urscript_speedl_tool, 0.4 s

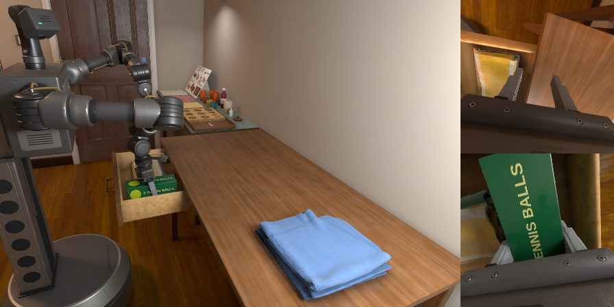R -301 637 1009, 19 98 9, 39 0 -92, 68. L -370 480 1391, 24 97 10, 89 -26 38, 51. Base. Camera 1353, 2 41 91, 100 -6 0

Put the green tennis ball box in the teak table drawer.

speedl(in_tool([-0.022, 0.002, 0.093, 0.00, 0.00, 0.00]), a=5) # right
rq_move(102) # right
speedl(in_tool([0.000, 0.000, 0.000, 0.00, 0.00, 0.00]), a=5) # left
rq_move(137) # left
set_base([0.000, 0.000, 0.000])
